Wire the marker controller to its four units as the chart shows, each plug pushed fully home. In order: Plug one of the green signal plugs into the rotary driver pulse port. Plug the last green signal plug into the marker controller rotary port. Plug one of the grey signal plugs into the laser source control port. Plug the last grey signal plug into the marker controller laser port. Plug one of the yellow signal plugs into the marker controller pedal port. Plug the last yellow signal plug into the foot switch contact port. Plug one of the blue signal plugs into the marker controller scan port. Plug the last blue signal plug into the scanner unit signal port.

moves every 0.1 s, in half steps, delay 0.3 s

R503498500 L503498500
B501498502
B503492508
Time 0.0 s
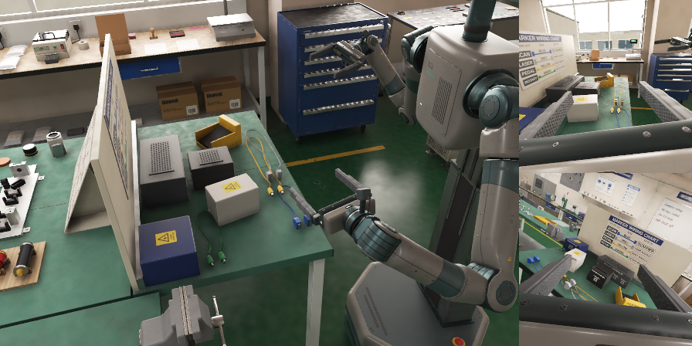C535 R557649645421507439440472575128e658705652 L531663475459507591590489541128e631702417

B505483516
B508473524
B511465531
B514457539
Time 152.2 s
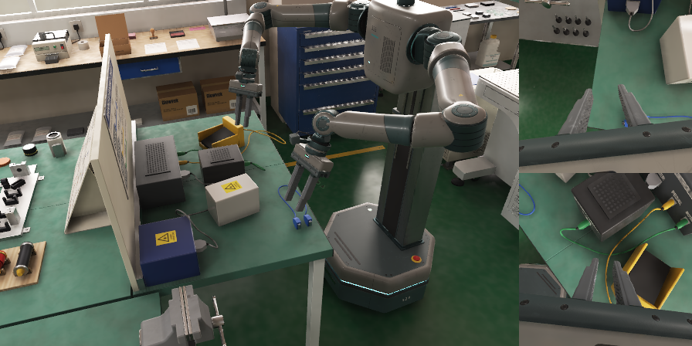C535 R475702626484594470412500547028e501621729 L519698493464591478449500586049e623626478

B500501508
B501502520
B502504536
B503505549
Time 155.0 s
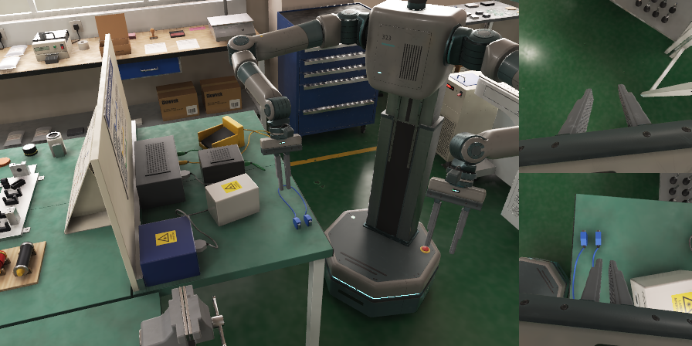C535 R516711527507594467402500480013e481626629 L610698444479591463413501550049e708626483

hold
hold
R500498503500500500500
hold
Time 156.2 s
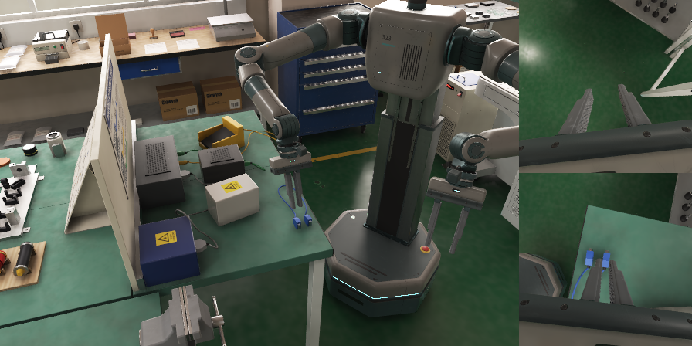C535 R523719516511594468405500468013e488632615 L611698444479591463413500550049e708626483

R503538497
R502526501 L499496504
R499512502
R493506499500502500500
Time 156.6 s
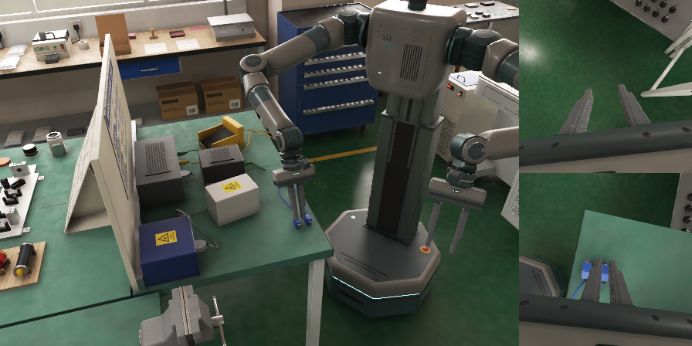C535 R526727509511594468405500468013e492637609 L611698444479591463413500550049e708626483

R484506497
R480508496
R477510496
R477510496
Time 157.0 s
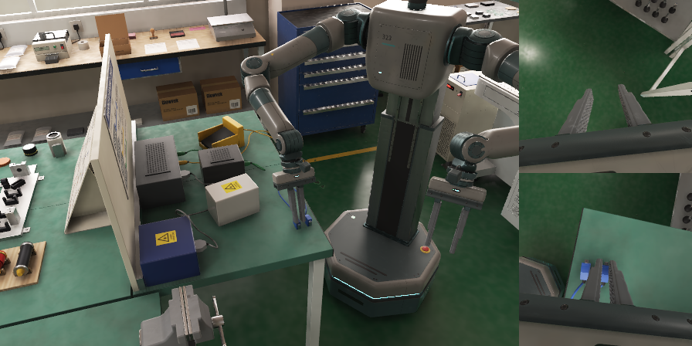C535 R525729509511594468405500469013e493639608 L611698444479591463413500550049e708626483

R477504496
R479502497
R482504500
R487492502
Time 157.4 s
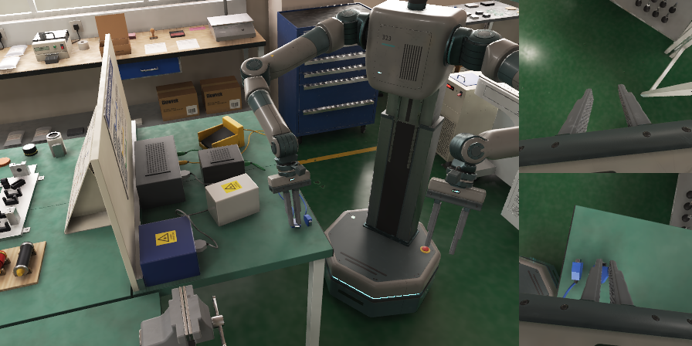C535 R522731508511594468405500469013e493640608 L610698444479591463413500550049e708627483

R492476509500500500513
R493464523
R493462542500500500528e477472533
R493466560
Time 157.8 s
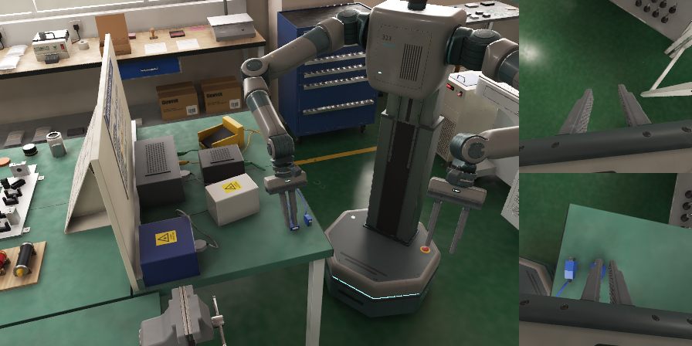C535 R519731507511594468405500469013e493641608 L611698444479591463413500550049e708626483

R492472570
R493480566
R495484551
R498490533
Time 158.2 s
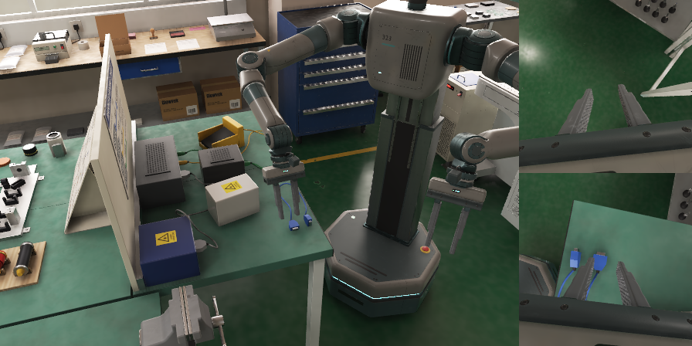C535 R517725514510594468405500469043e489636613 L610698444479591463413500550049e708626483

R498494517
hold
hold
hold
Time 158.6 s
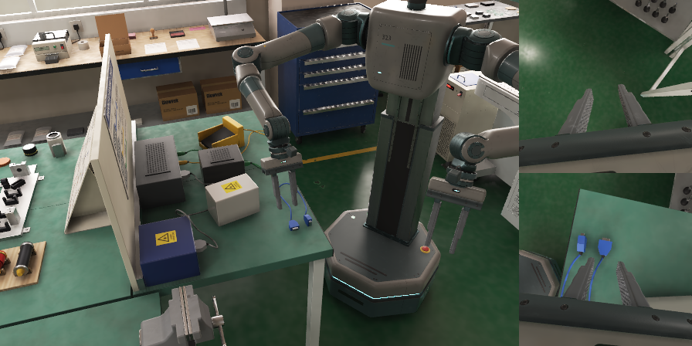C535 R516723522511594468405500469043e485634621 L610698444479591463413500550049e708626483

R508508488
R515520473499504502500
R521532457
R524540452497506500500
R520546459
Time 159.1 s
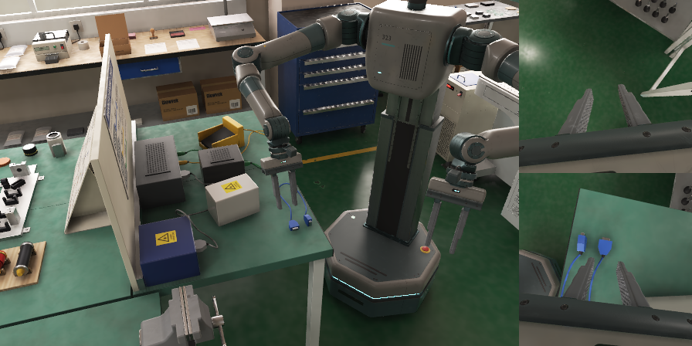C535 R516723521511594468405500469043e485634621 L610698444479591463413500550049e708626483

R514548472
R506542487
R503536497
R500522500
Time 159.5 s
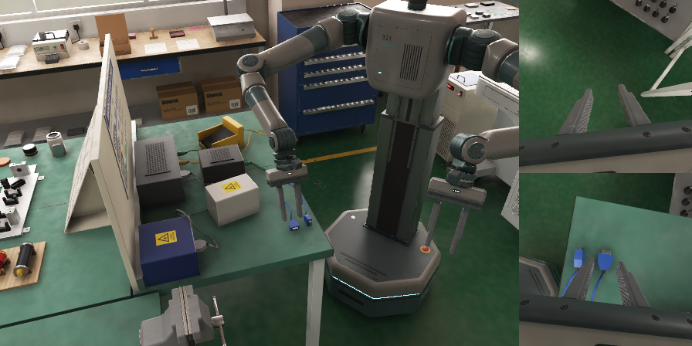C535 R520731513510594467404500472043e489639614 L610698444479591463413500550049e708626483

hold
hold
hold
R500498503500502500460
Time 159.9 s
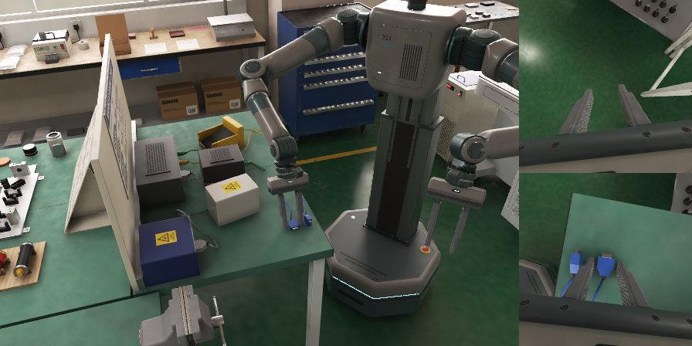C535 R521736512510594467404500472043e492643611 L610698444479591463413500550049e708626483

R500498503500502500460
R502498504500500500460
hold
hold
hold
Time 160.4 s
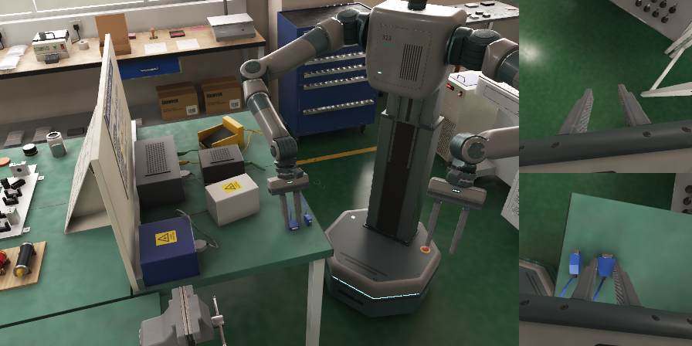C535 R521737512510594467404500473030e492643611 L610698444479591463413500550049e708626483

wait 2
R497476503
R493450505500502500500e492468501
R484418510500504500500e483450507
R474398517500508500500e476438521
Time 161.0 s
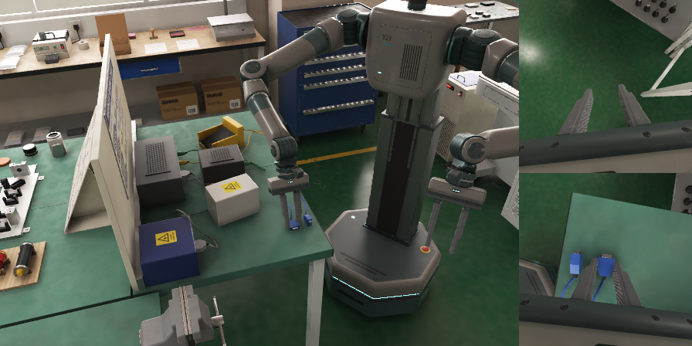C535 R521737512510594467404500472030e492643611 L610698444479591463413500550049e708626483

R460388531501516498500e470434537
R445386545501524498500
R435392560503530500500
R431400573502536501500
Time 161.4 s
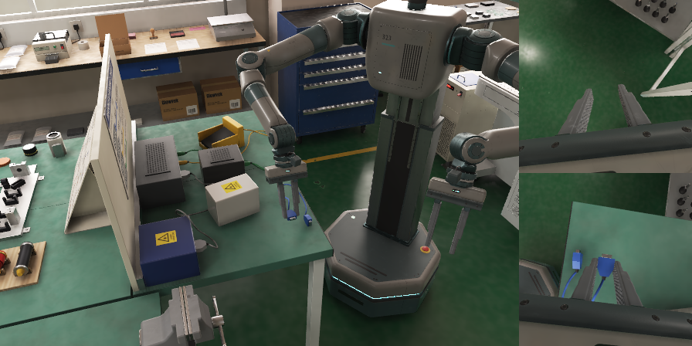C535 R518724513508594466403500475030e489636613 L610698444479591463413500550049e708626483

R435418584502542501500
R441438592500546500500
R450462597501548498500
R456480599501548498500e481482582
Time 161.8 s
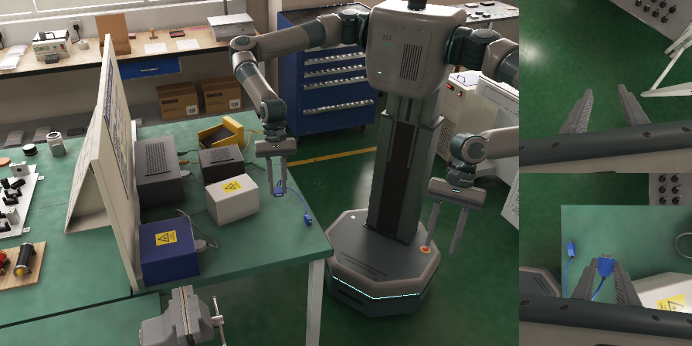C535 R507706523502594466400500493030e483625624 L610698444479591463413500550049e708626483

R462492602501548498500
R464496602502548501500
R463498600502548501500
R461498596502548501500
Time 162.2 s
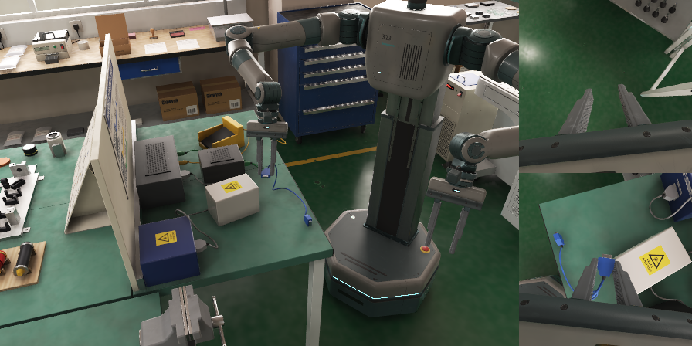C535 R499700536494594466401500517030e478620639 L610698444479591463413500550049e708626483

R456502584500548500500
R451504569500548500500
R443506553501548498500e499500531
R436508540500548500500e501500511
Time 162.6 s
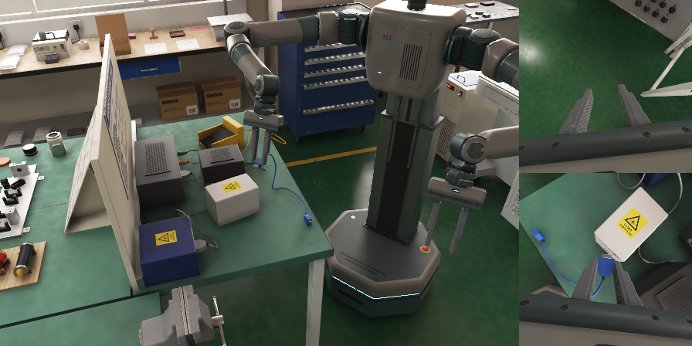C535 R492699553485594469410500544030e476620653 L610698444479591463413500550049e708626483

R429508526502548501500
R423510515502550501500
R414510507502550501500
R405512499500548500500
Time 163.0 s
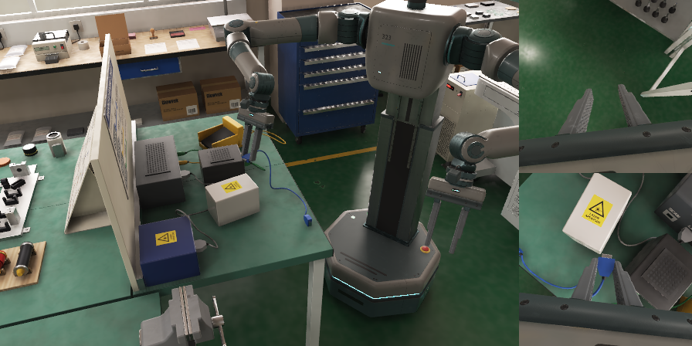C535 R483700563478594475426501567030e476620660 L610698444479591463413500550049e708626483

R392512490499546502500
R377510483499542502500
R368508475499536502500e503504442
R369510471500528503500
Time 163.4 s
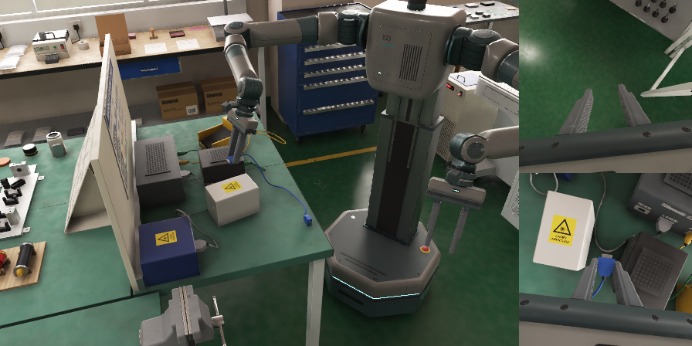C535 R467703564471594484451500587030e476621658 L610698444479591463413500550049e708627483

R379522474500520503500
R395538480500514503500
R423564497
R448580508
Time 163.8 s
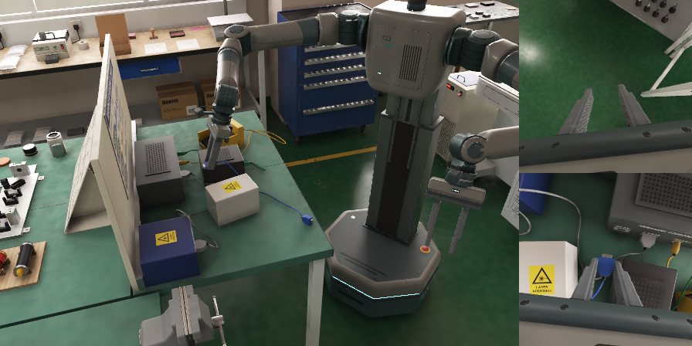C535 R445705559469595490470500595030e477623650 L610698444479591463413501550049e708627483

R467582519497500503500
R478574526
R483562528
R488548526
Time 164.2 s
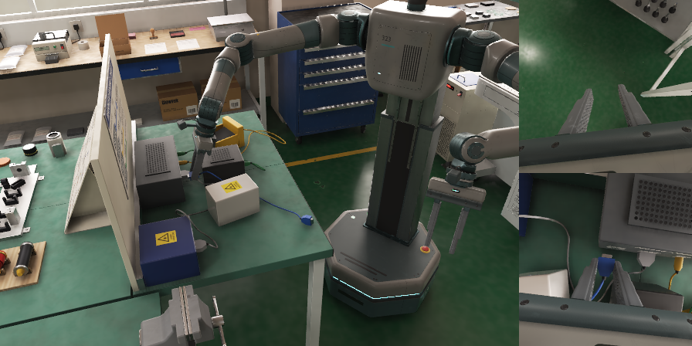C535 R433714558468595492475499597030e478628643 L610698444479591463413501550049e708627483

R491530519
R498514511
hold
hold
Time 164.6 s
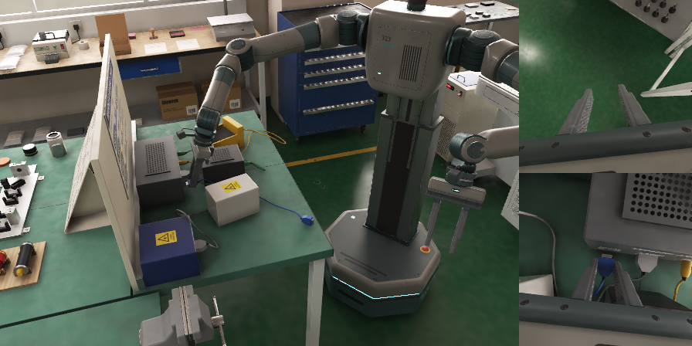C535 R429726562468594491474500597030e479634644 L610698444479591463413501550049e708627483

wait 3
R503496500
hold
hold
R501500498
R500502497500502500500
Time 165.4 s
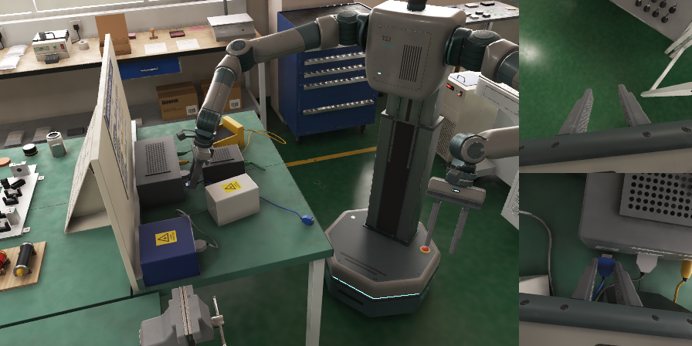C535 R429728563467594491474500597030e479635645 L610698444479591463413501550049e708627483

R500502497
R498500499
R494498498
R487498497
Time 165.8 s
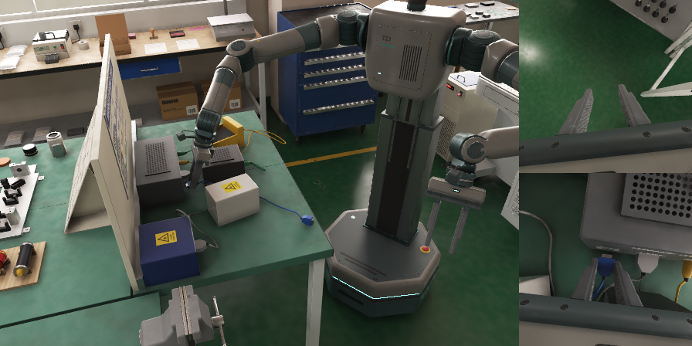C535 R429728562468594491475500597030e479635644 L610698444479591463413501550049e708627483

R480498496
R477498496
R476498497
R471496496
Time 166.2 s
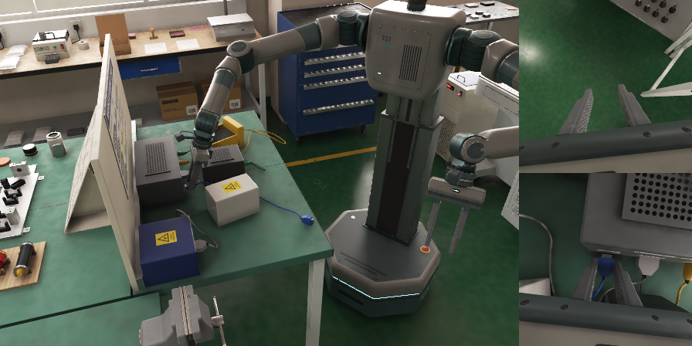C535 R427728562468594492475500597030e479636643 L610698444479591463413501550049e708627483

hold
hold
R471498496
hold
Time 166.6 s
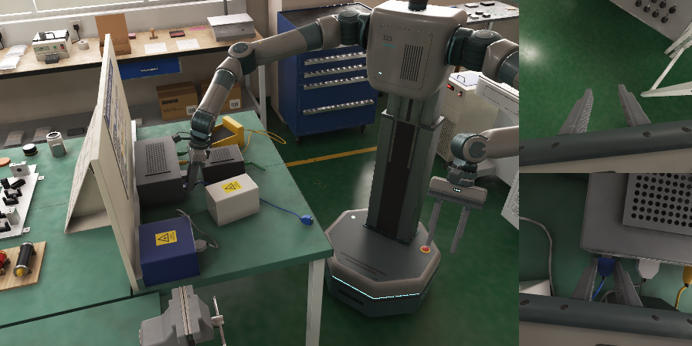C535 R427728561470595493474500597030e480636640 L611697444479590463413500550049e708627483

hold
hold
R467498495
R463498494
hold
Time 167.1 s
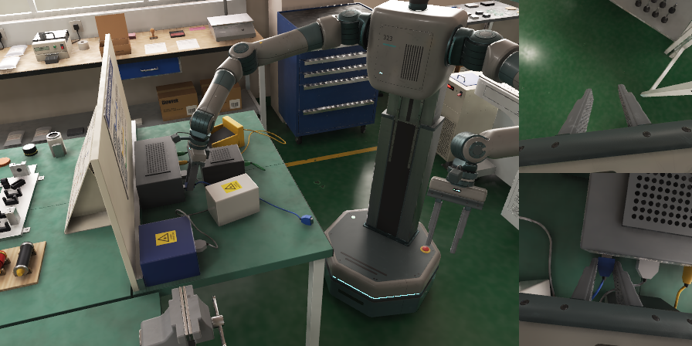C535 R427728561471595493474499597030e480637639 L611698444479590463413500550049e708627482

hold
hold
hold
hold
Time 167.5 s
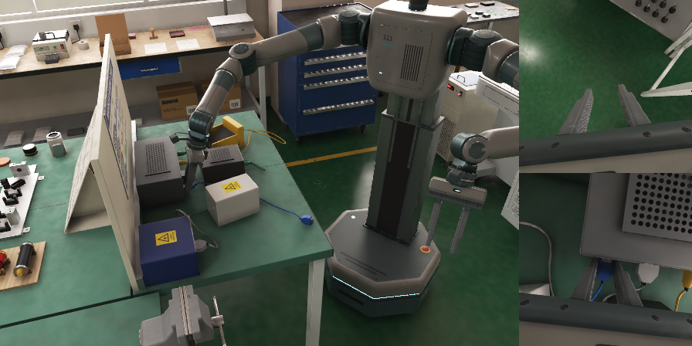C535 R425728561470595493474499597030e480637638 L611698444479591463413500550049e708627482

hold
R490496499
R500496500
R502496501
